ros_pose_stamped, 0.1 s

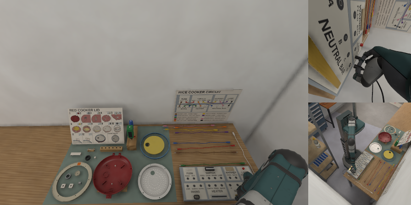R 422 -419 55, 1 -81 -58, 100 1 0, 1, tips 19 34 107, 21 55 108, 7 45 63. Base. Camera 24 181 1026, 74 8 -66, 10 -99 0
pose: {position: {x: 0.4223, y: -0.4187, z: 0.0549}, orientation: {x: 0.624, y: 0.633, z: -0.323, w: 0.325}}
gripper: {position: 0.0006}
thumb: {thumb_x: 0.0185, thumb_y: 0.0345, thumb_z: 0.1067}
index: {index_x: 0.0211, index_y: 0.0552, index_z: 0.1083}
middle: {middle_x: 0.0066, middle_y: 0.0449, middle_z: 0.0626}
base: {forward: 0.0000, left: 0.0000, turn_left: 0.000}

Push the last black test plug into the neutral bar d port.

pose: {position: {x: 0.4211, y: -0.4173, z: 0.0539}, orientation: {x: 0.624, y: 0.633, z: -0.323, w: 0.325}}
gripper: {position: 0.0000}
thumb: {thumb_x: 0.0207, thumb_y: 0.0445, thumb_z: 0.1018}
index: {index_x: 0.0208, index_y: 0.0441, index_z: 0.1007}
middle: {middle_x: 0.0066, middle_y: 0.0449, middle_z: 0.0627}
base: {forward: 0.0001, left: 0.0000, turn_left: 0.000}
